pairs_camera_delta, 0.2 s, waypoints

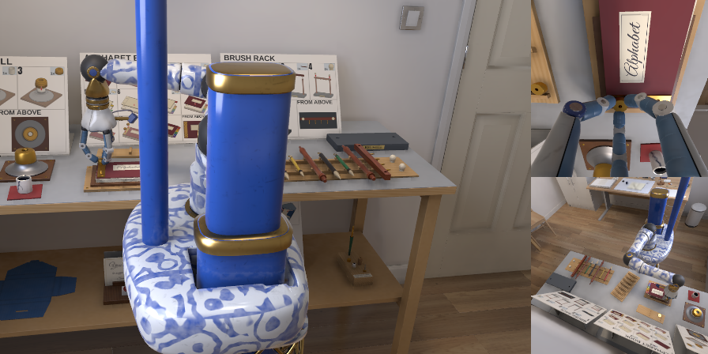R -457 -54 1565, -6 90 43, -31 39 -87, 16, tips 0 -15 146, 15 8 146, -14 8 145. Base. Camera 1476, 6 -91 -41

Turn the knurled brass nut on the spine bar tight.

position x=+1 y=+0 z=+0 rotation rx=-1.9 ry=+24.8 rz=+11.9 grip=-15 thumb thumb_x=+0 thumb_y=+11 thumb_z=-6 index index_x=-17 index_y=-7 index_z=-9 middle middle_x=+14 middle_y=-8 middle_z=-8 | base forward=+0 left=+0 turn_left=+0.0
